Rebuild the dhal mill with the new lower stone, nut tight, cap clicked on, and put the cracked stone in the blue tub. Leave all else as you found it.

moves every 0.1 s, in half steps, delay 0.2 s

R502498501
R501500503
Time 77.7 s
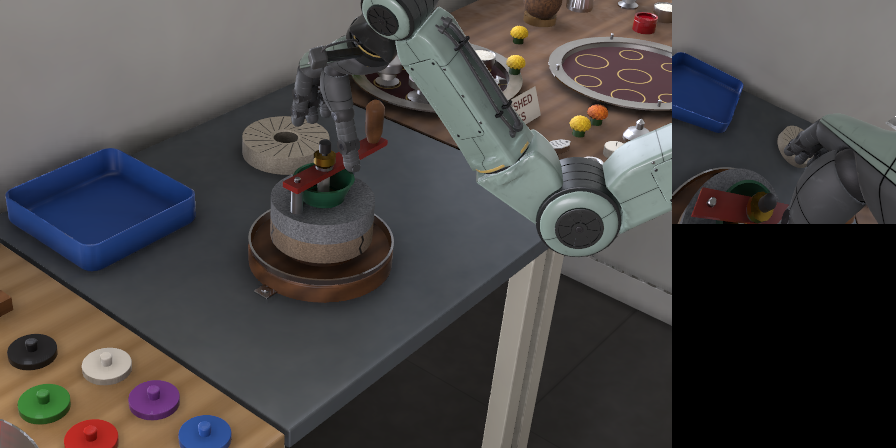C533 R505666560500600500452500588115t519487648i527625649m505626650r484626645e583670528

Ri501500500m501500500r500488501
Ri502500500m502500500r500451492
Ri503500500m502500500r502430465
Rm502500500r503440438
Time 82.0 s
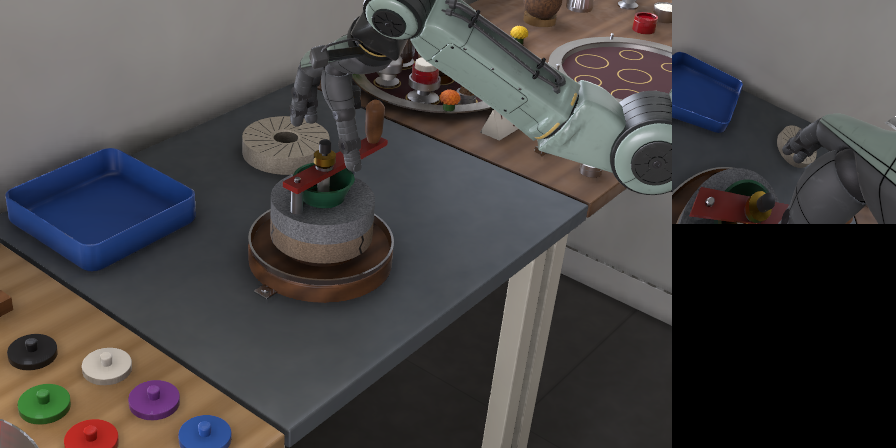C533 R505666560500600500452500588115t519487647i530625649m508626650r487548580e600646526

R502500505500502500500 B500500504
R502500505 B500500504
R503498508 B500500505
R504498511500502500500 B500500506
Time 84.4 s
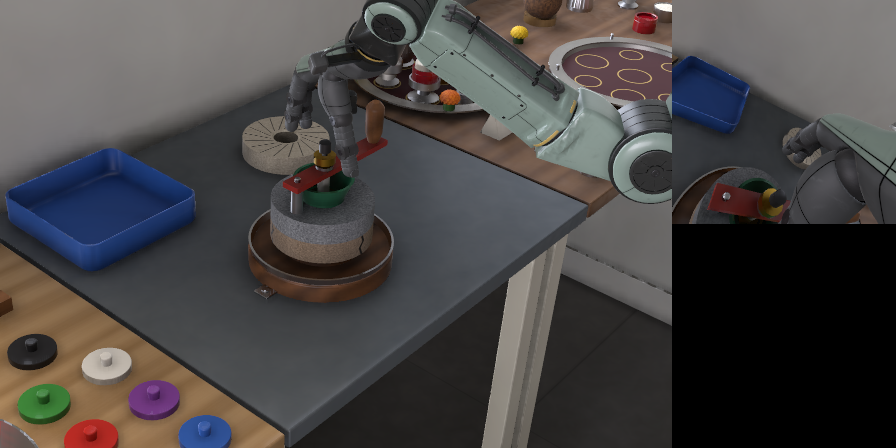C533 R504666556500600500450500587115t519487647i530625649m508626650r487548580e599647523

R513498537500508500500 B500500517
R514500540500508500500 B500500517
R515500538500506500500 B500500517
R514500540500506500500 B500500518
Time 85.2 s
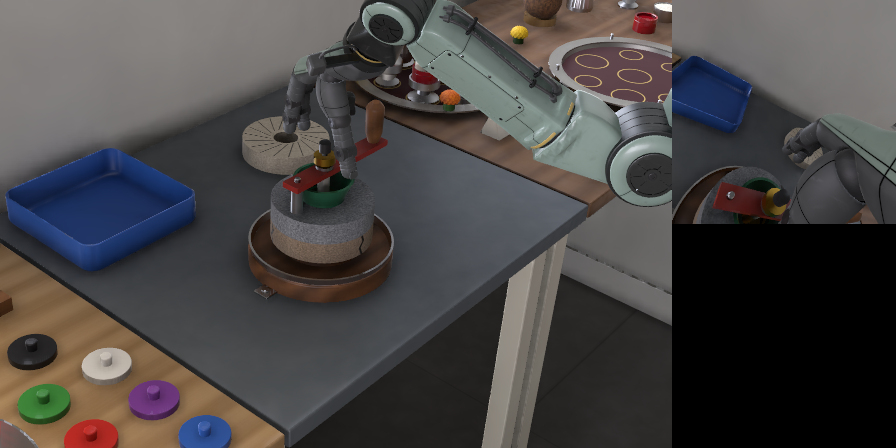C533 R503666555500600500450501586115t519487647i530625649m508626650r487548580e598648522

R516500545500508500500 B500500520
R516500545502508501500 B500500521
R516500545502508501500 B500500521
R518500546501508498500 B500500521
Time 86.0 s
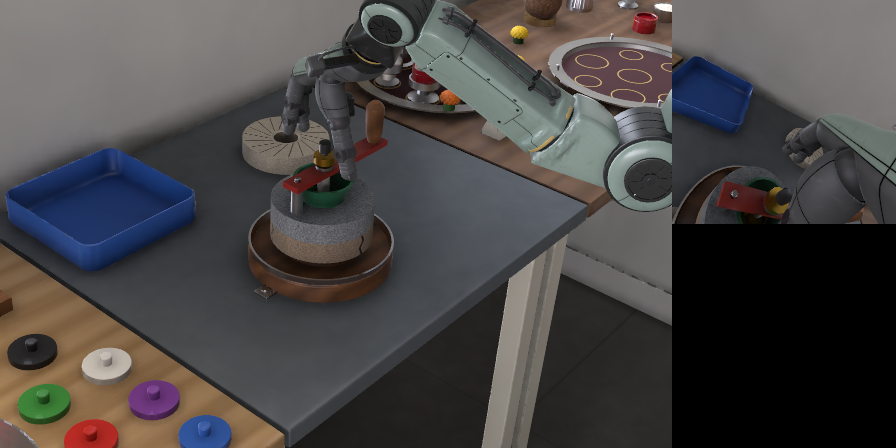C533 R503666554500600500449501586115t519487647i530625649m508626650r487548580e598649521

R518500549500510500500 B500500522
R518500551502510501500 B500500523
R519500553502508501500 B500500523
R519500553500508500500 B500500523
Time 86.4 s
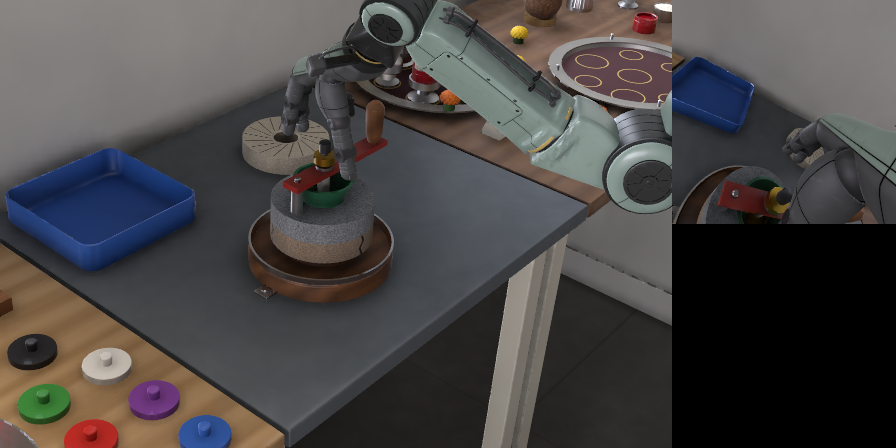C533 R503666554500600499450501586115t519487647i530625649m508626650r487548580e597649520

R520500554500510500500 B500500524
R520500554501510498500 B500500524
R519500553501510498500 B500500524
R518500555500510500500 B500500524
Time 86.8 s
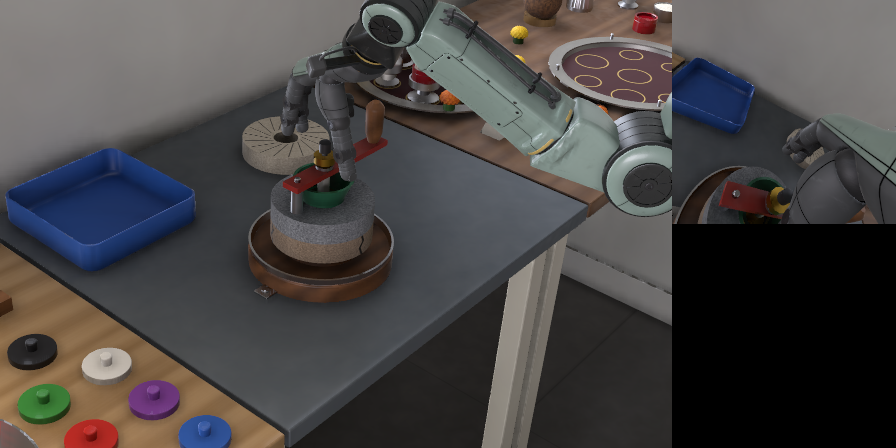C533 R503666553500600500449500586115t519487647i530625649m508626650r487548580e597649519

R519500556500510500500 B500500524
R521500557502508501500 B500500524
R520498559502510501500 B500500524
R519498556500510500500 B500500525
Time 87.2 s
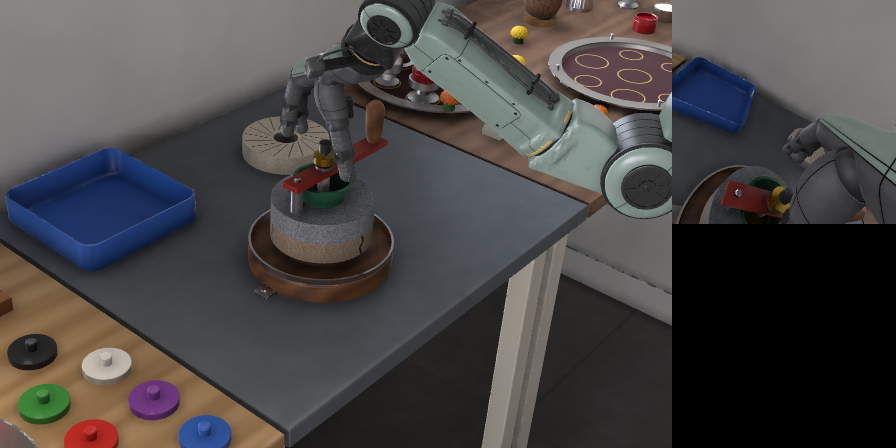C533 R503666553500600499449501586115t519487647i530625649m508626650r487548580e597650518

R518500555500510500500 B500500525
R519500556501510498500 B500500525
R520500559501510498500 B500500525
R520500559500510500500 B500500525
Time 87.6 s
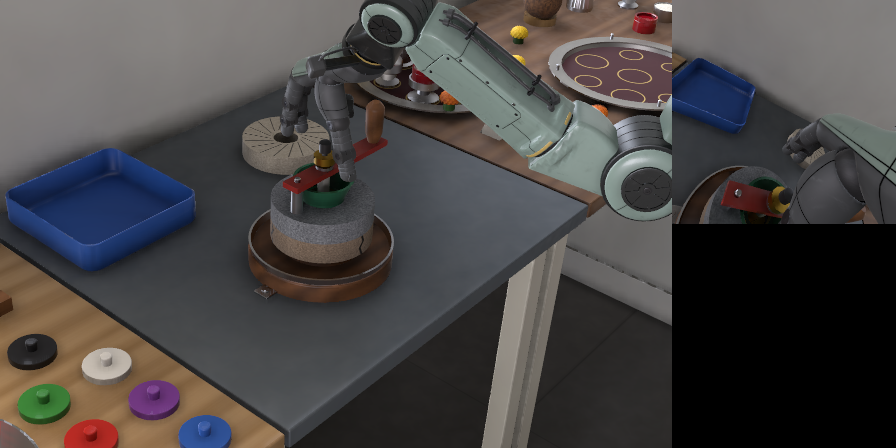C533 R503666553501600500449501586115t519487647i530625649m508626650r487548580e596650517

R520500559502510501500 B500500525
R520498559502510501500 B500500525
R521500557500510500500 B500500525
R520500559500510500500 B500500525
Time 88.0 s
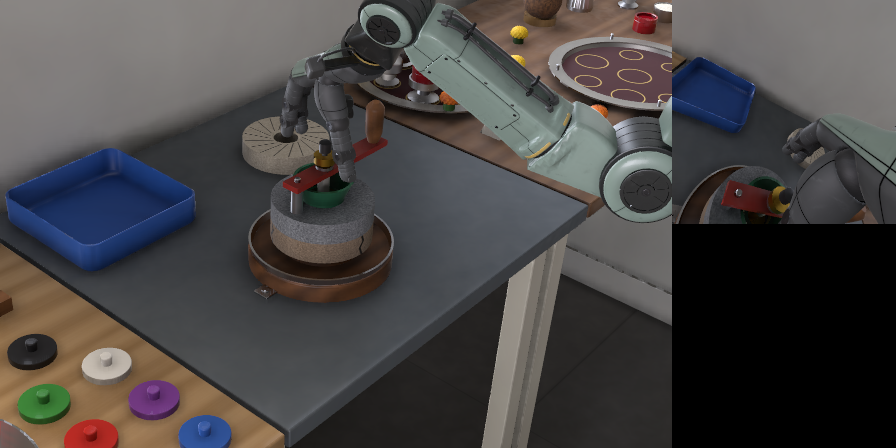C533 R503666553500600500449500586115t519487647i530625649m508626650r487548580e596650516

R520500559500510500500 B500500525
R520498559500510500500 B500500525
R521500557500510500500 B500500525
R519500558502510501500 B500500525
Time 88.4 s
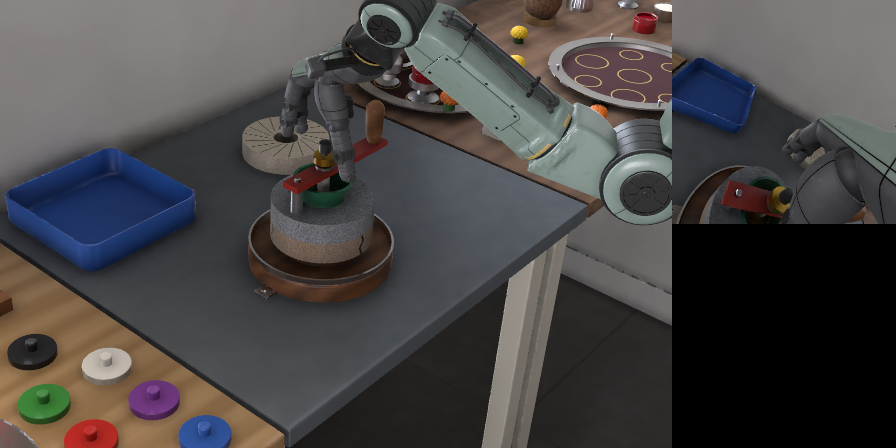C533 R503666553500600499449501586115t519487647i530625649m508626650r487548580e596650516

R519500558503510499500 B500500524
R520500559501510498500 B500500524
R520500559500510500500 B500500525
R519500556500510500500 B500500525
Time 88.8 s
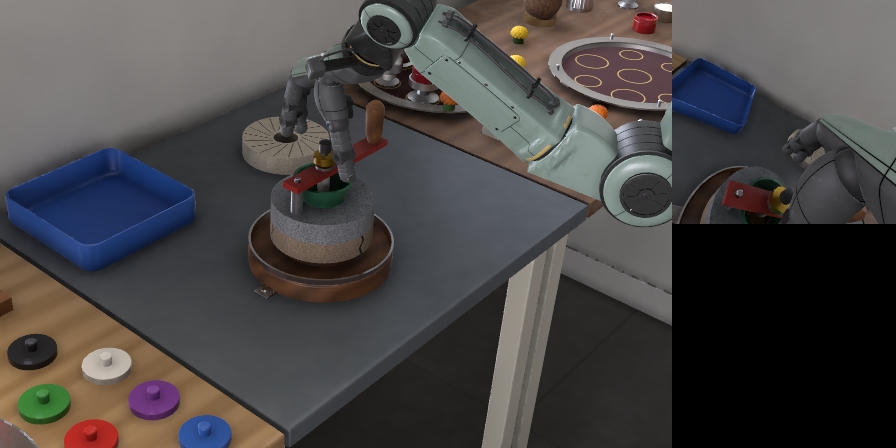C533 R503666553500600500449500586115t519487647i530625649m508626650r487548580e596650515

R519498556500510500500 B500500524
R519498556502510501500 B500500524
R521500557502510501500 B500500524
R521500557500510500500 B500500524
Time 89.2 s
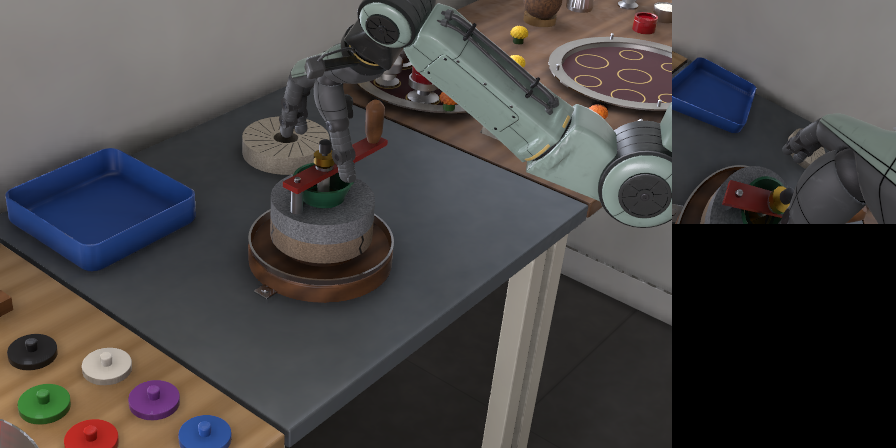C533 R503666553500600499449501586115t519487647i530625649m508626650r487548580e596650514

R519500556500510500500 B500500524
R518500555501510498500 B500500524
R519500556501510498500 B500500523
R519500556502508501500 B500500523
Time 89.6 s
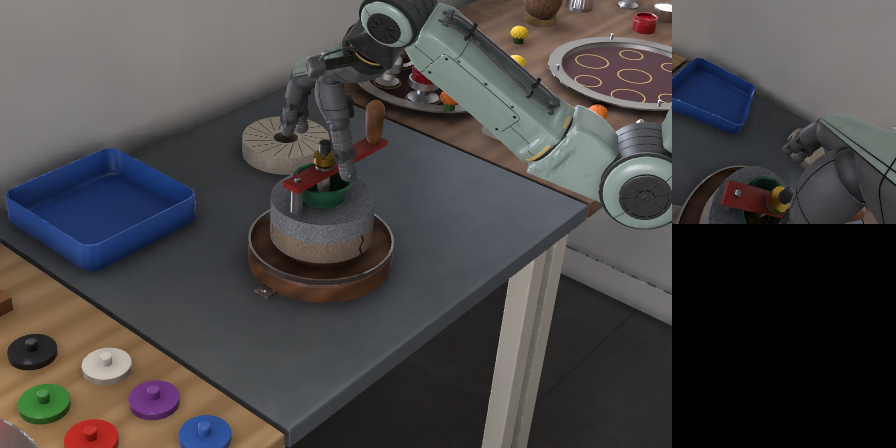C533 R503666553500600499449501586115t519487647i530625649m508626650r487548580e596650513

R519500553502508501500 B500500522
R519500553500510500500 B500500522
R519500553500510500500 B500500522
R519500552500508500500 B500500523
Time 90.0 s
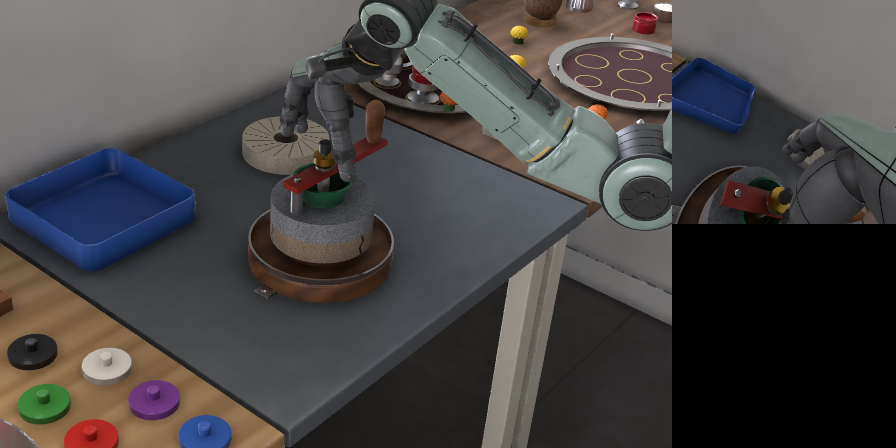C533 R503666553500600500449500586115t519487647i530625649m508626650r487548580e596649513

R518500551500508500500 B500500522
R518500551500510500500 B500500521
R518500551501510498500 B500500521
R518500551501508498500 B500500521
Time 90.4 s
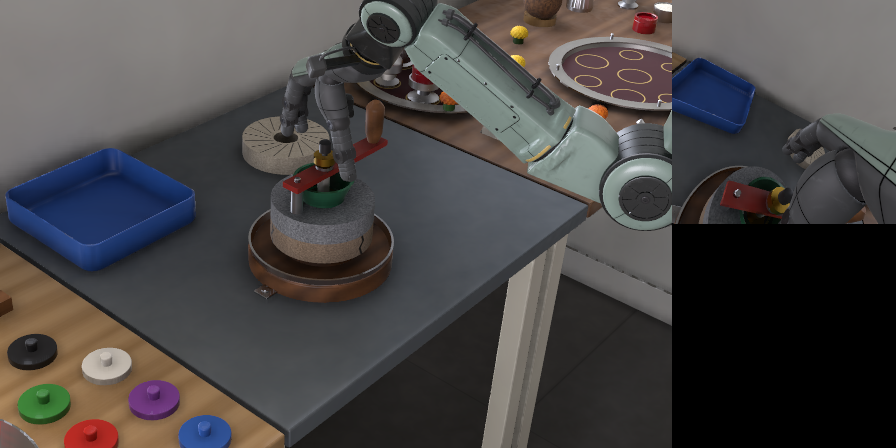C533 R503666554500600499449501586115t519487647i530625649m508626650r487548580e596649512

R517500548502508501500 B500500520
R517500548502508501500 B500500520
R518500546500508500500 B500500520
R518498546500508500500 B500500519
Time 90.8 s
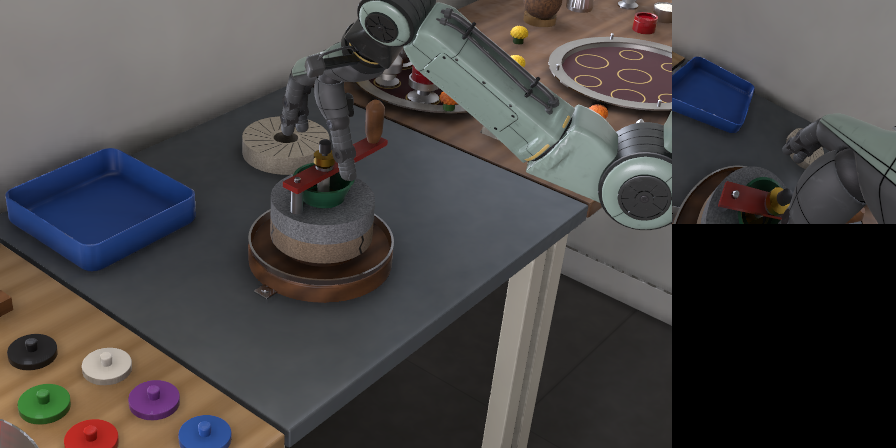C533 R503666554500600500449500586115t519487647i530625649m508626650r487548580e596649511

R518500546500508500500 B500500518
R516500545500508500500 B500500518
R515500543502508501500 B500500518
R513498542502508501500 B500500518
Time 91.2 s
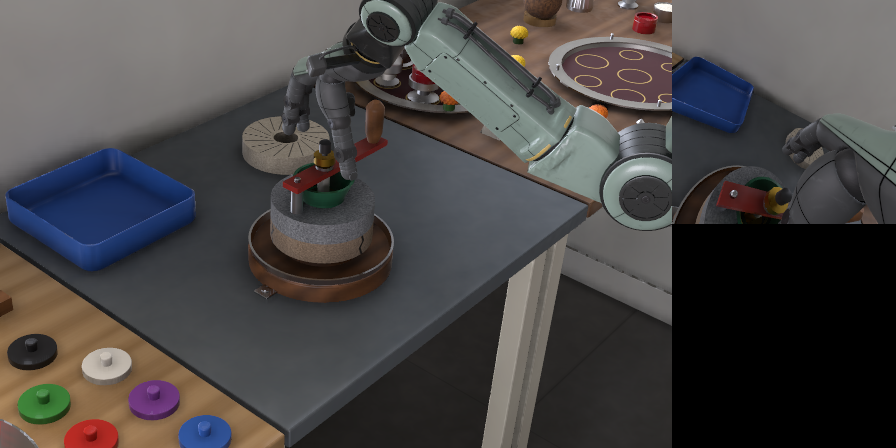C533 R503666554500600499449501586115t519487647i530625649m508626650r487548580e596649511

R515500543500508500500 B500500517
R514500540500506500500 B500500517
R514500540500506500500 B500500516
R515498538500506500500 B500500516
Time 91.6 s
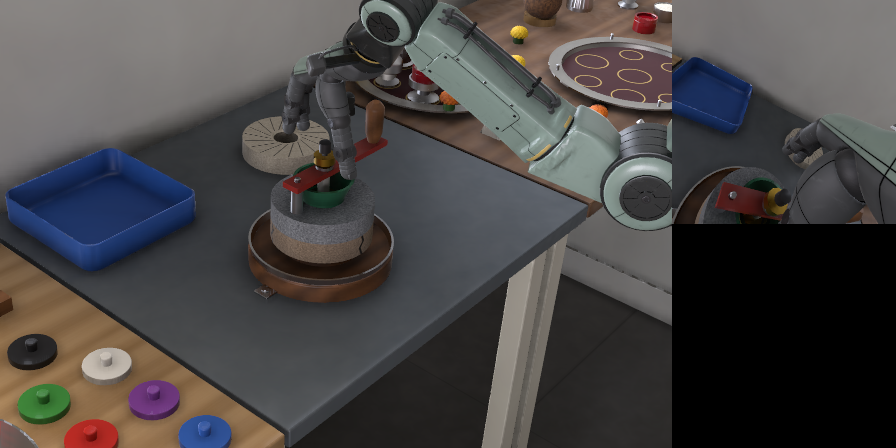C533 R503666555500600500450500586115t519487647i530625649m508626650r487548580e596648511

R515498538501508498500 B500500515
R513500537501508498500 B500500515
R511500537502506501500 B500500514
R512500535502504501500 B500500514
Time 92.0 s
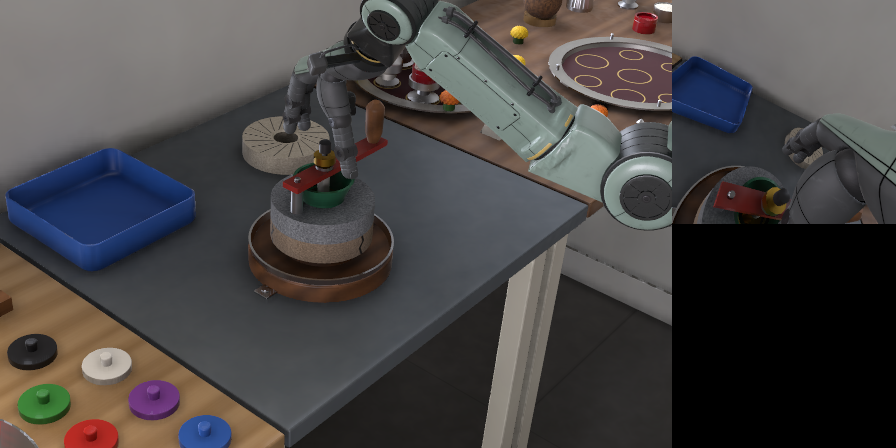C533 R504666555501600500450501587115t519487647i530625649m508626650r487548580e596648510

R513500533500506500500 B500500513
R512500530500506500500 B500500513
R510500529500506500500 B500500512
R510500529500506500500 B500500512
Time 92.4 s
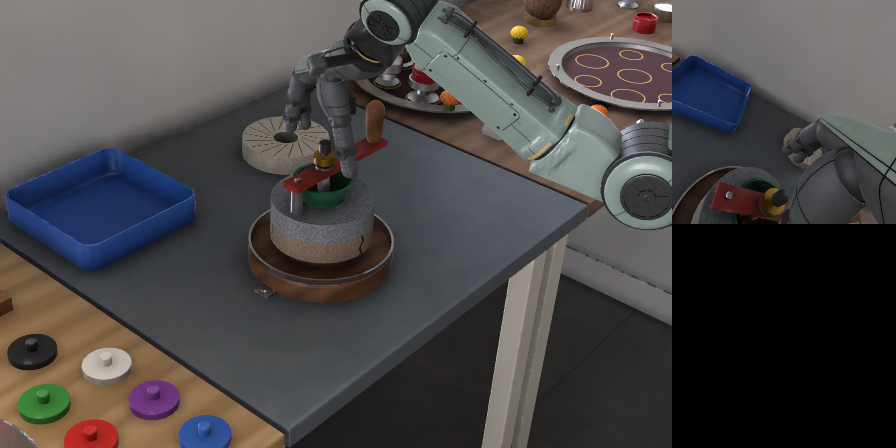C533 R504666556500600500450500587115t519487647i530625649m508626650r487548580e596648510

R510498529500504500500 B500500511
R511500528500504500500 B500500511
R512500526500504500500 B500500510
R508500524500504500500 B500500509
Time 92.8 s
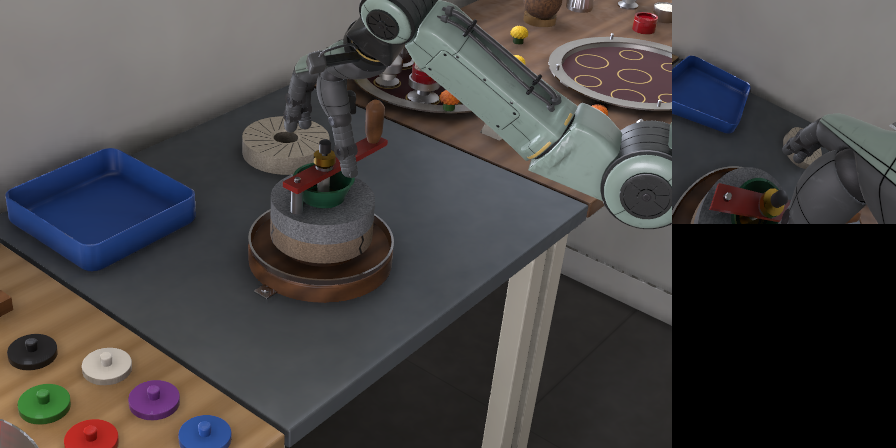C533 R504666556500600500450501587115t519487647i530625649m508626650r487548580e596647510

R508500524500504500500 B500500509
R508500524500504500500 B500500509
R508500520503504499500 B500500508
R507500517503504499500 B500500507
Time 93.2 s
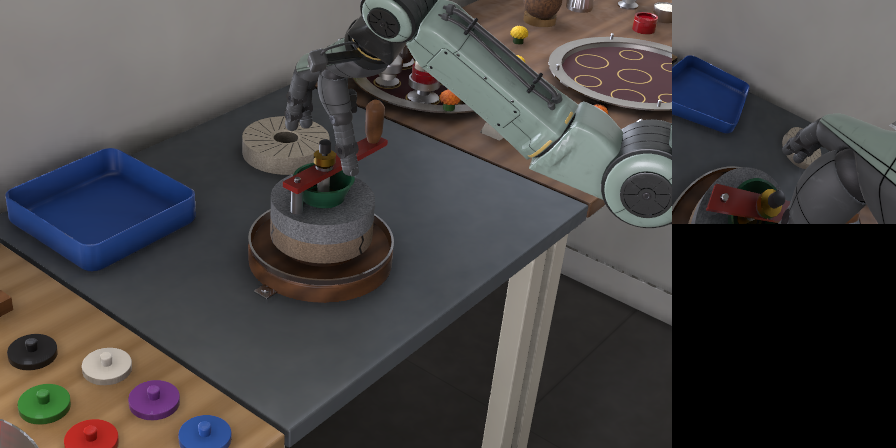C533 R504666557500600499451501587115t519487647i530625649m508626650r487548580e596647510

R506500519500504500500 B500500506
R506500519 B500500506
R506500516500502500500 B500500505
R505500513500502500500 B500500505
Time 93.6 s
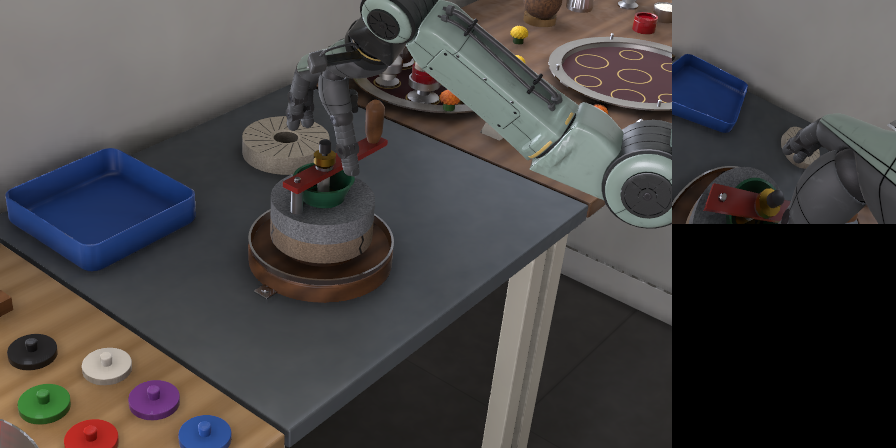C533 R504666558500600500451500587115t519487647i530625649m508626650r487548580e596647510

R504498511500502500500 B500500504
R504498511500502500500 B500500504
R504500511 B500500503
R503500508500502500500 B500500502
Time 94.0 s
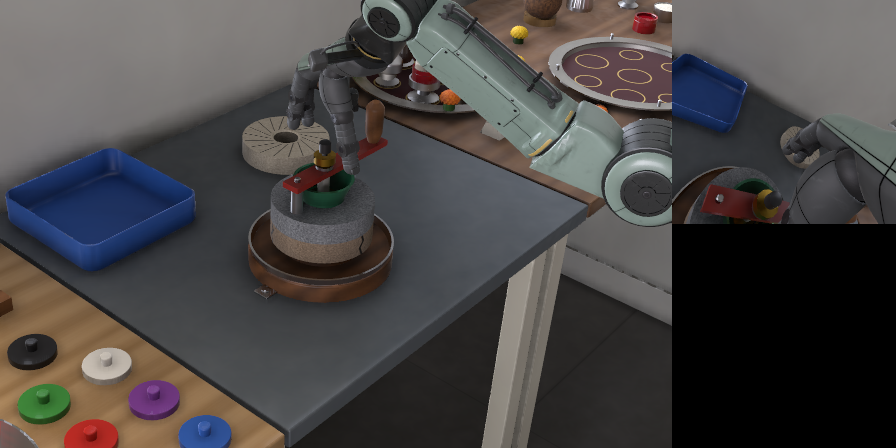C533 R504666558500600500451501587115t519487647i530625649m508626650r487548580e596647510

R504500506 B500500502
R504498506
R502500505
R505500509500502500500
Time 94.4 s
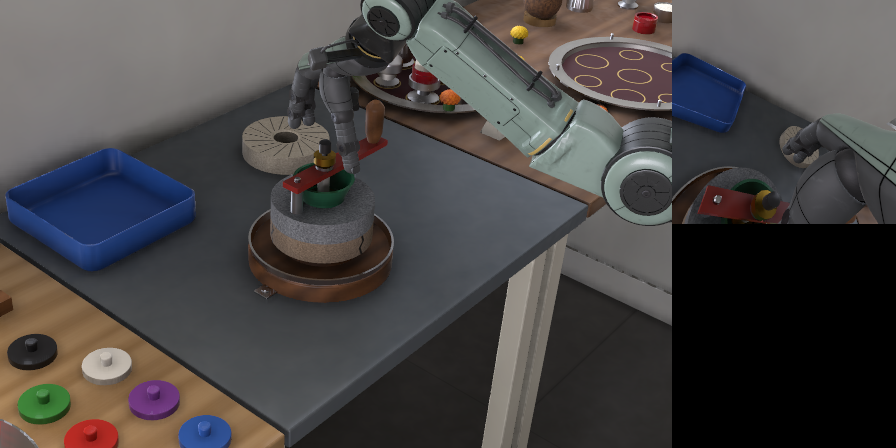C533 R505666559500600500452501587115t519487647i530625649m508626650r487548580e596647511

R505500509 B501500500
R505500504 B503500500
R505500503 B504500500
R507500503 B504500500
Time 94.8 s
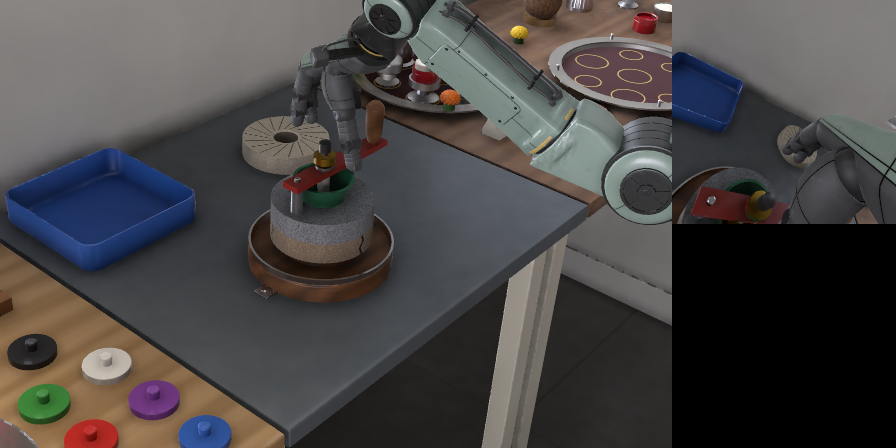C533 R505666560500600499452501588115t519487647i530625649m508626650r487548580e596647511

R511500505 B505500500
R513500506 B507500500
R514500507 B508500499
R514500507 B508500500
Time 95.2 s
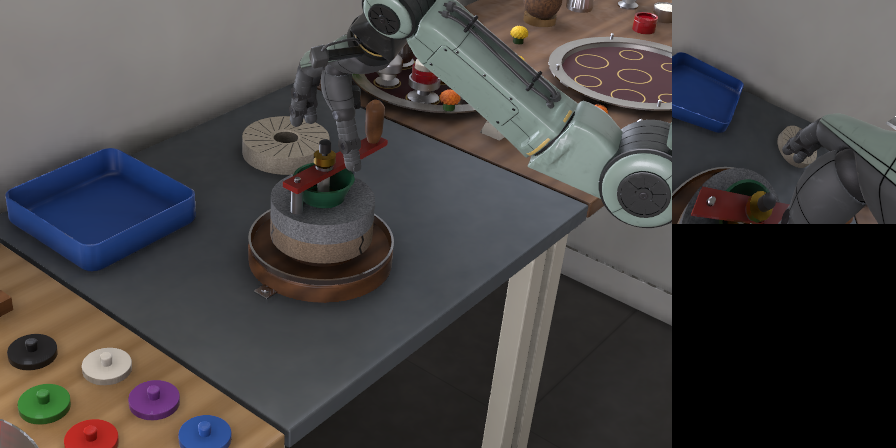C533 R505666560500600500452501588115t519487647i530625649m508626650r487548580e596648510

R516500508 B509500500
R517500511 B511500500
R519500511 B511500500
R520500510 B512500500
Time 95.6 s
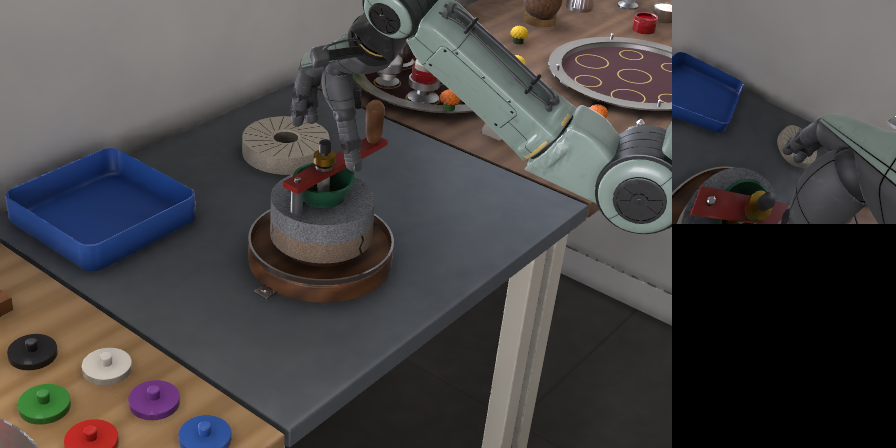C533 R505666560500600500452501588115t519487647i530625649m508626650r487548580e594649509

R523500511 B513500500
R523498513 B513500500
R524500514 B514500500
R526500515 B515500500
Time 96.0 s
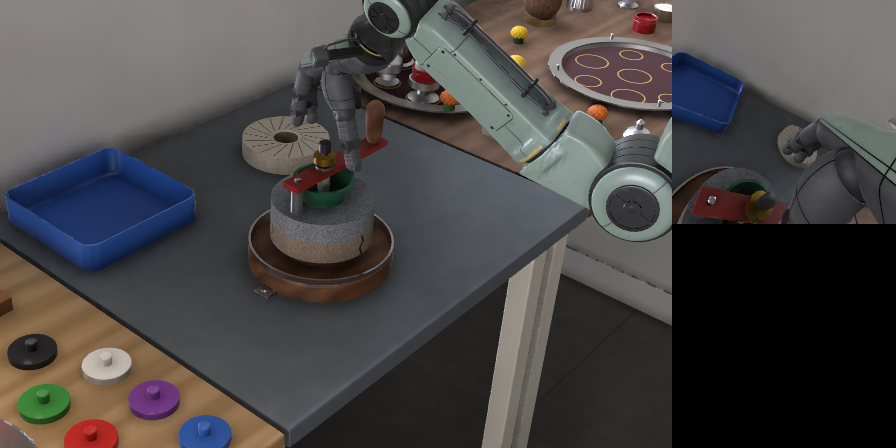C533 R505666560500600500452501588115t519487647i530625649m508626650r487548580e592651507

R526500515 B515500500
R524500514 B515500500
R528500516 B516500500
R530500517 B516500500
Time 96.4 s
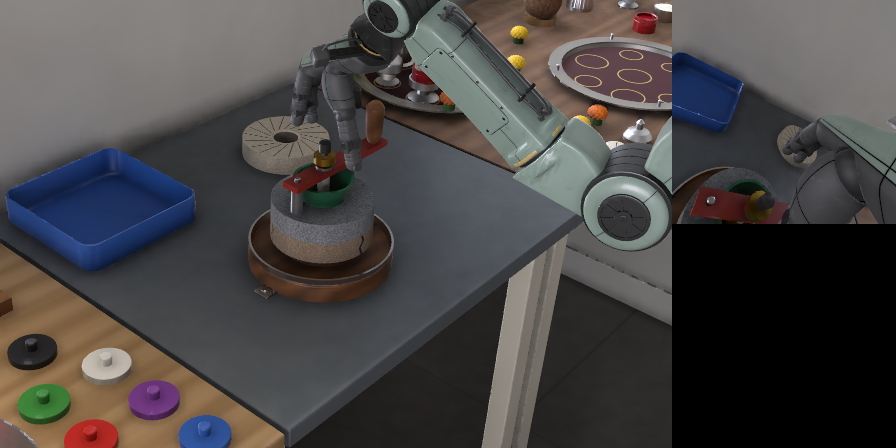C533 R505666560500600500452500588115t519487647i530625649m508626650r487548580e590653504

R528500516 B516500500
R528500516 B517500500
R528500516 B517500500
R529502514 B517500500
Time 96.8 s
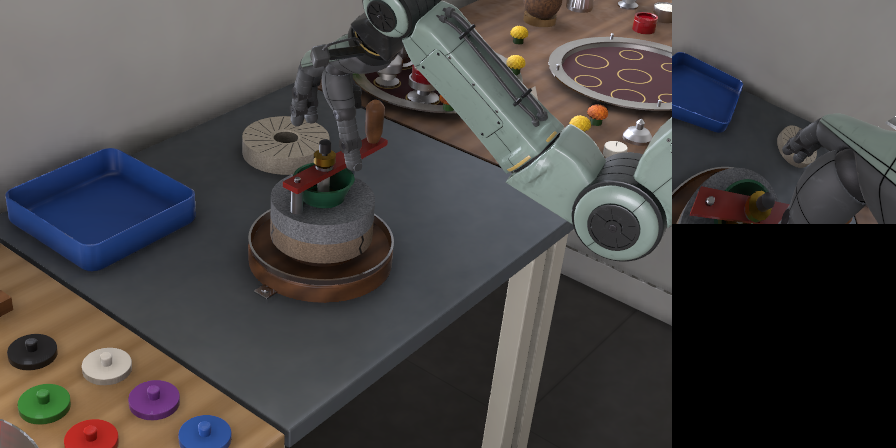C533 R505666560500600500452500588115t519487647i530625649m508626650r487548580e588654502

R530500517 B517500500
R530498517 B516500500
R528500516 B516500500
R528500516 B516500500
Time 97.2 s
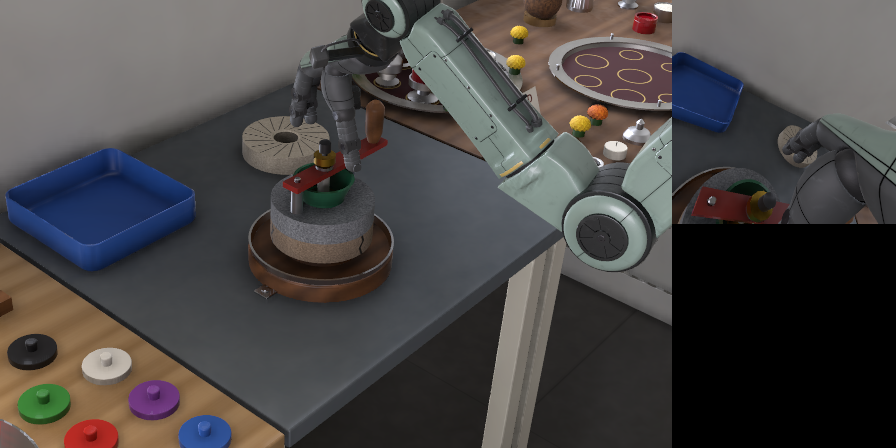C533 R505666560500600500452501588115t519487647i530625649m508626650r487548580e585656499

R528500516 B516500500
R526500515 B516500500
R524500514 B515500500
R524500514 B514500500
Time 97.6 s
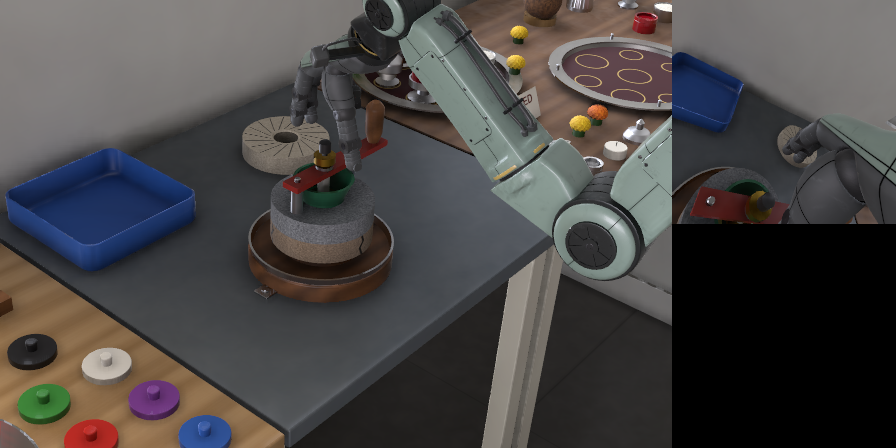C533 R505666560500600500452501588115t519487647i530625649m508626650r487548580e582657496

R525500512 B514500500
R525500512 B513500500
R521500512 B512500500
R519498511 B512500500
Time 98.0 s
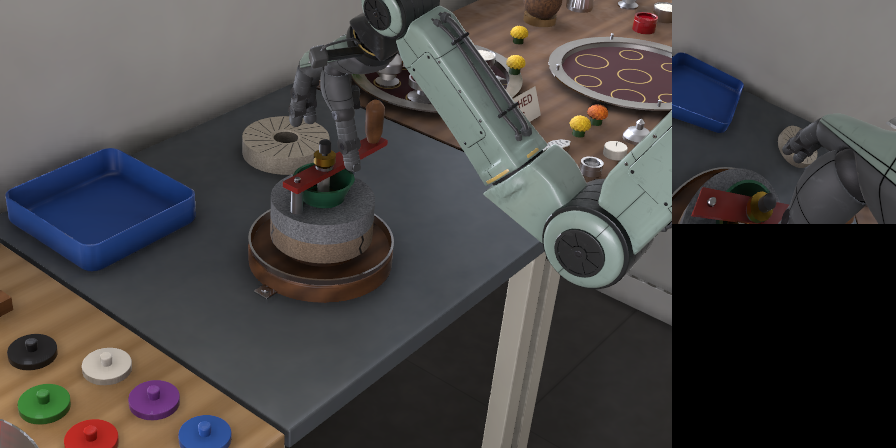C533 R505666560500600500452501588115t519487647i530625649m508626650r487548580e580658494

R519498511 B511500500
R518500509 B510500500
R518500509 B509500500
R516500508 B509500500
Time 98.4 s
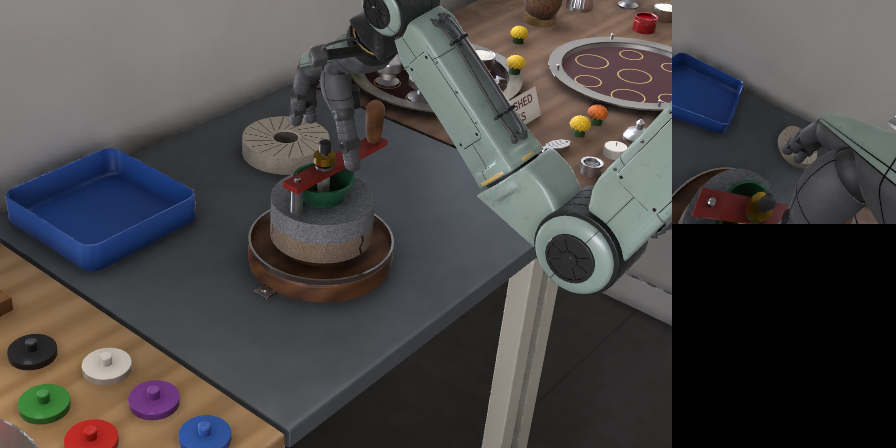C533 R505666560500600500452501588115t519487647i530625649m508626650r487548580e577659492

R513500506 B507500500
R511500505 B506500500
R508500506 B505500500
R506500505 B505500500
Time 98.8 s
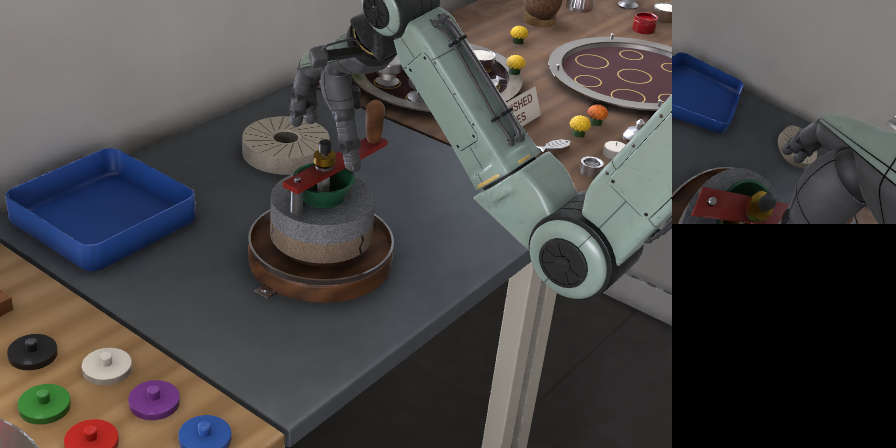C533 R505666560500600500452501588115t519487647i530625649m508626650r487548580e576659490

R505500503
R504500502 B502500500
R504498502
hold
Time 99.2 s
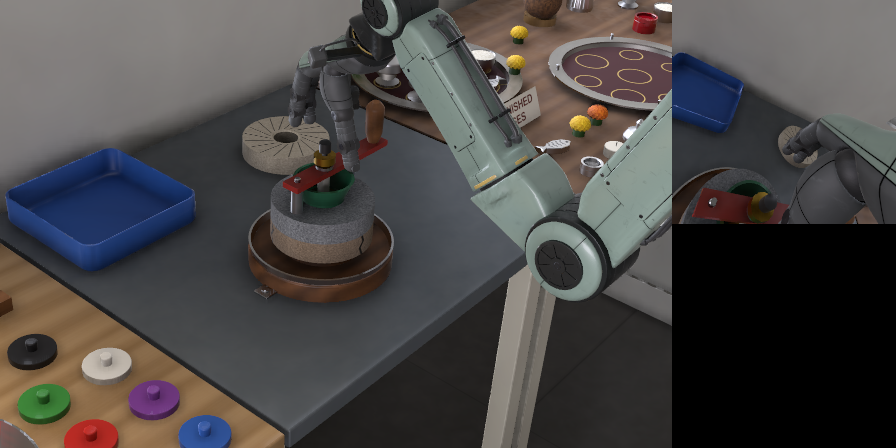C533 R505666560501600500452501588115t519487647i530625649m508626650r487548580e575659490

hold
R502496496500508500500t500501500i500497501m500499500
R503492493500516500500t500504501i500493501m500496500
R503488490500524500500t500507501i500490501m500492500
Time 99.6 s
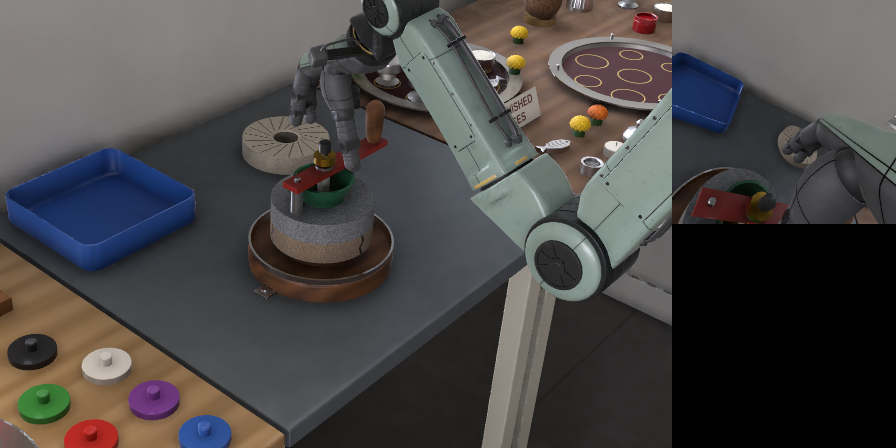C533 R505666560500600500455501589115t519487648i530625649m508626650r487548580e575659490

R502486487500530500500t500509501i500490500m500490500
R500484487500532500500t500510500i500490499m500489500
R498482486500534500500t500511500i500490500m500489500
R495482487501532498500t500511500i500490500m500489500
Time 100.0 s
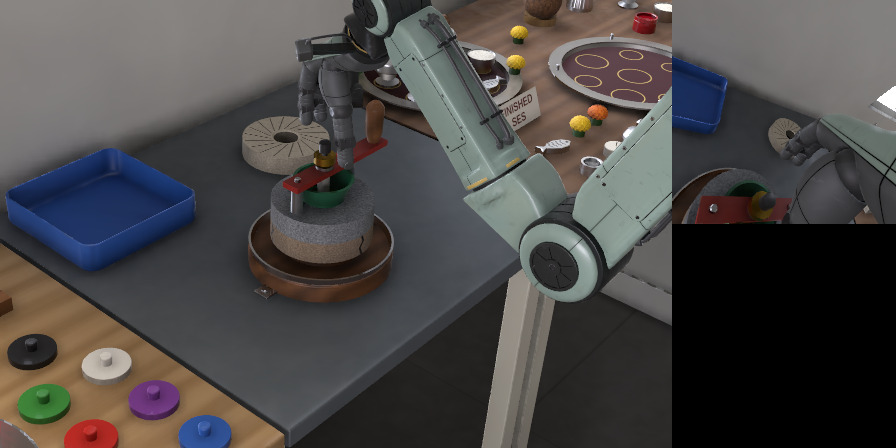C533 R506663557500600500475500597096t520497649i530611650m508615650r487548580e572658489

R494484488501530498500t500511500i500490500m500489500
R495488491500524500500t500511500i500489500m500489500
R496492494500518500500t500511500i501489500m500489500
R497496496t500510500i501490500m500489500
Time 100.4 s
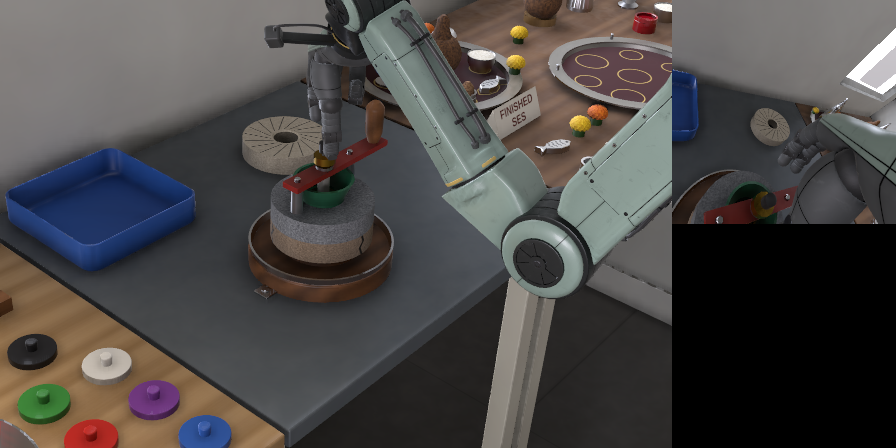C533 R505659555500600500497500600069t520511649i530598650m508601650r487548580e566656488

Rt500510500i500495500m500495500
Rt500502500i500496500m500495500
Rt500502500m500496500
Rt500499500i500499500m500499500
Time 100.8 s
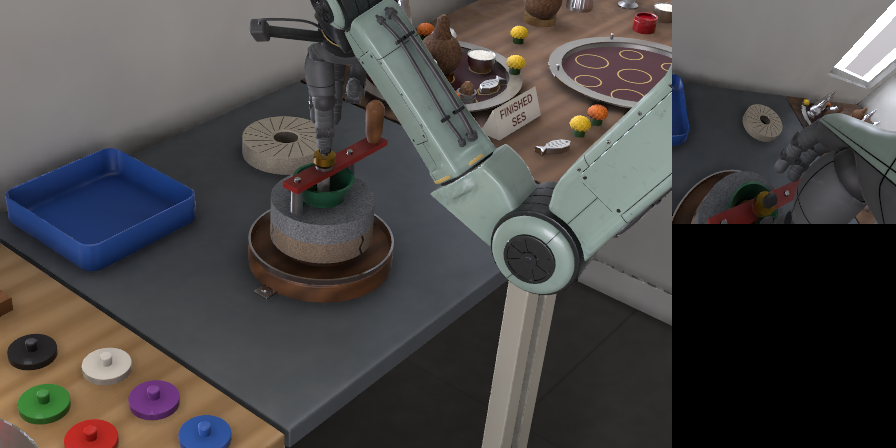C533 R504659554500600500501500600049t520522649i531589650m508591650r487548580e565656488

Rt501515498i499493499m500494499r500500498
R500510500t500502500i499500500m500499500r500500499
R500524500t500507499i500497499m500496499
R502534501t499495500i501504500m500502500r500500501
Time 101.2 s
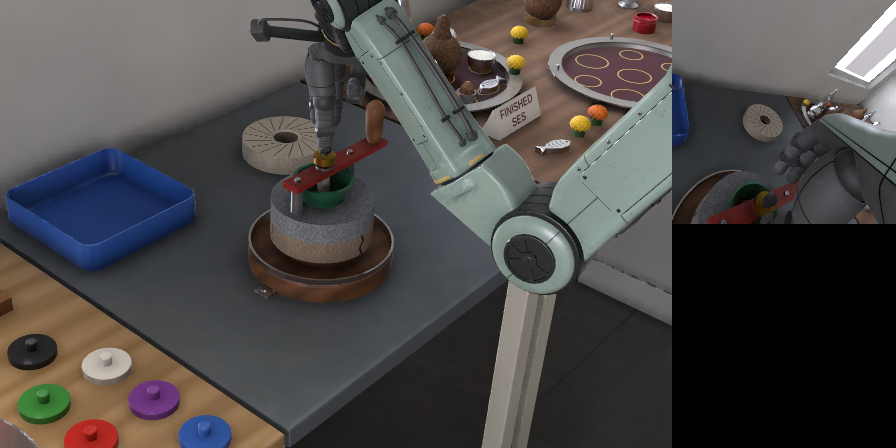C533 R504659554500600500501500600039t520528648i530585650m508587649r487548579e565656488

R502536501t499497500
R500534500
R500530500
R500518500
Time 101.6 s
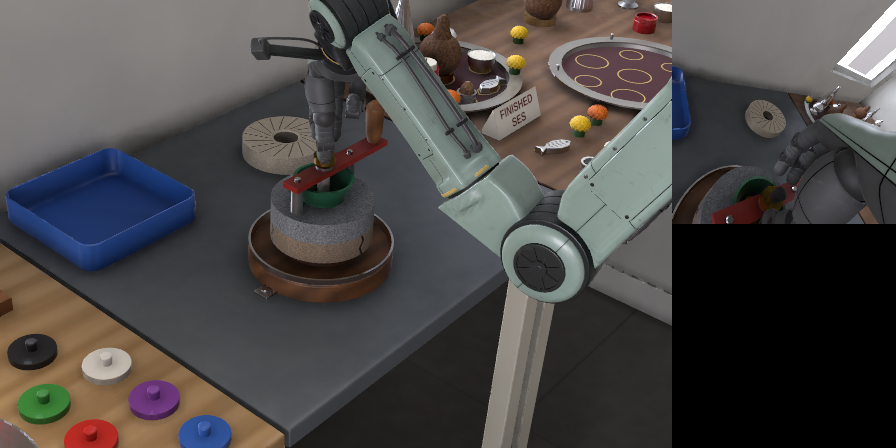C533 R505666555500600500501500600043t519525648i531587650m508587649r487548580e569658486

hold
hold
Rt500501500
Rt500504500i500496500m500496500
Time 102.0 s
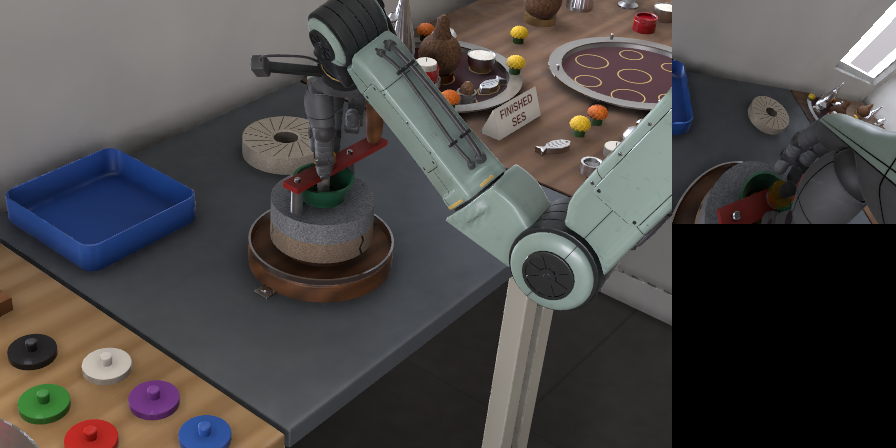C533 R505670555500600500501500600044t519525648i531588650m508588649r487548580e570659485

Rt500505500
Ri500496500m500496500
Rt500503500i500496500m500496500
Rt500503500i500496500m500496500
Ri500496500m500496500
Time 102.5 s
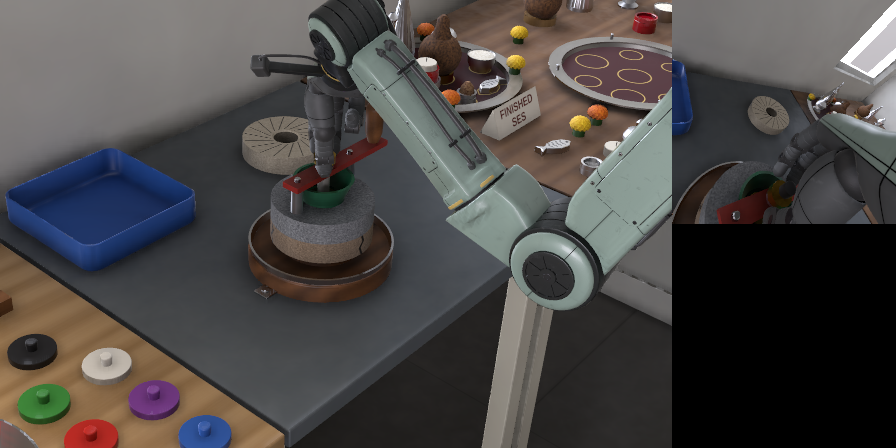C533 R505670555500600500501500600034t519530648i531583650m508583649r487548580e570659485

Rt500503500i500496500m500496500
Rt500503500i500496500m500496500
Rt500499500i500496500m500496500
Ri500496500m500496500
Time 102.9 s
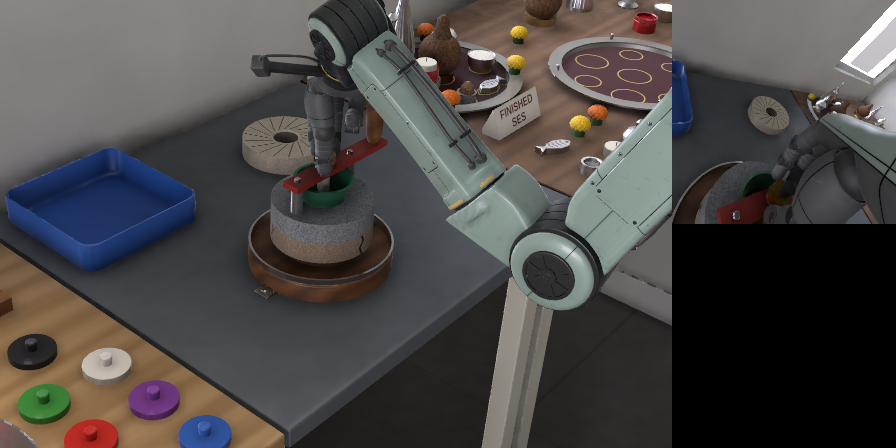C533 R505670555500600500501500600027t520532648i531578650m508578649r487548580e570659485

Ri500496500m500496500
Ri500496500m500496500
Ri500496500m500501500
R501502498t500505499i499499499m500498499
Rt502522495i498491497m500491496r500500497
Rt504535488i497484494m499484493r500500496
